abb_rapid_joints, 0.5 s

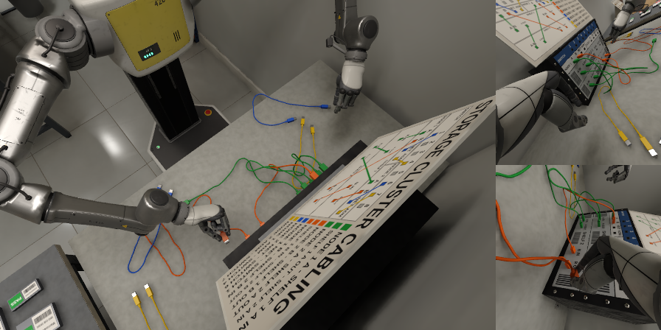R joints 69 68 -100 99 -35 -8 67, 698 -218 119, 71 -8 -70, 16 99 5, 4, tips 16 37 135, 17 65 137, 7 48 68, -11 47 60. L joints 96 86 -132 105 21 18 68, 623 348 192, 13 -21 -97, -66 71 -25, 11, tips 15 -31 134, 16 -70 135, 7 -47 80, -11 -43 71. Torso joints 694. Base. Camera 830 -220 941, -29 24 -93, 65 76 -1
T_ROB_R: MoveAbsJ [69.2,67.8,-99.6,98.6,-34.9,-7.6,66.6], vmax, fine, tool0;
T_ROB_R: g_MoveTo 3.7;
T_ROB_R: Set_thumb [16.3,36.9,134.6];
T_ROB_R: Set_index [16.6,65.3,136.7];
T_ROB_R: Set_middle [7.4,48.3,67.9];
T_ROB_R: Set_ring [-10.7,46.8,60.3];
T_ROB_L: MoveAbsJ [96.4,85.5,-131.7,104.8,20.9,18.5,67.6], vmax, fine, tool0;
T_ROB_L: g_MoveTo 11.4;
T_ROB_L: Set_thumb [15.3,-31.0,134.2];
T_ROB_L: Set_index [16.4,-70.2,135.4];
T_ROB_L: Set_middle [6.7,-47.0,79.9];
T_ROB_L: Set_ring [-10.7,-43.3,71.4];
Set_torso [693.8];
Set_base [0.0,0.0,0.0];

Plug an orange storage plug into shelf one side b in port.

T_ROB_R: MoveAbsJ [79.0,60.7,-104.9,101.5,-29.7,-9.0,65.7], vmax, fine, tool0;
T_ROB_R: g_MoveTo 0.0;
T_ROB_R: Set_thumb [18.2,55.5,128.7];
T_ROB_R: Set_index [19.6,45.9,130.2];
T_ROB_R: Set_middle [7.3,48.3,67.9];
T_ROB_R: Set_ring [-10.7,46.9,60.3];
T_ROB_L: MoveAbsJ [96.5,85.6,-131.7,104.9,20.9,18.4,67.6], vmax, fine, tool0;
T_ROB_L: g_MoveTo 11.7;
T_ROB_L: Set_thumb [15.0,-31.2,134.2];
T_ROB_L: Set_index [16.5,-69.8,136.1];
T_ROB_L: Set_middle [6.8,-47.1,79.3];
T_ROB_L: Set_ring [-10.8,-43.0,70.8];
Set_base [0.1,0.0,0.0];
